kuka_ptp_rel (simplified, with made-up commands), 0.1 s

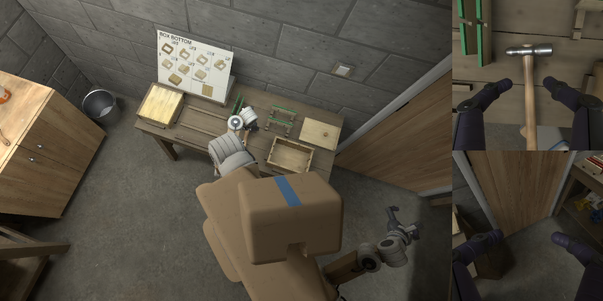R joints 11 -8 -6 119 12 -75 73, 520 -211 373, 81 12 -57, 14 -99 0, 60, tips 0 -39 138, 0 38 139. L joints -2 0 49 100 -45 -87 133, 260 485 118, 12 12 -98, 73 -69 0, 40, tips 0 29 146, 0 -28 146. Torso joints 743. Base. Camera -95 62 1385, 15 28 -95, 87 -49 -1

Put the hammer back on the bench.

; hold
